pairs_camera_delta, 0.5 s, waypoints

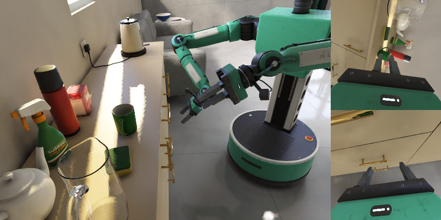R 102 40 1264, -62 65 44, 0 -56 83, 80. L 115 -26 655, -84 51 16, -50 -66 -55, 20. Camera 1318, -7 -82 -56

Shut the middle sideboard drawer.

R: position x=+23 y=-31 z=-4 rotation rx=+0.3 ry=+2.3 rz=-2.6 grip=+1 | L: position x=+0 y=+0 z=+0
